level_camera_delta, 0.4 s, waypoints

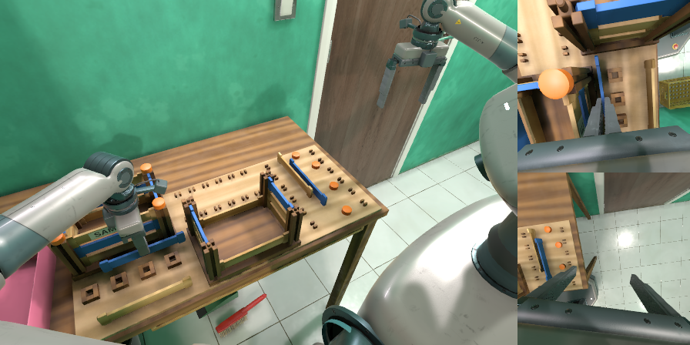R 437 449 806, 0 100 0, 98 0 19, 128. L -284 652 422, 0 100 0, 46 0 -89, 6. Camera 713, 1 68 73, 100 -1 0

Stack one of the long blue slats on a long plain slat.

R500500500 L512363508500500500494
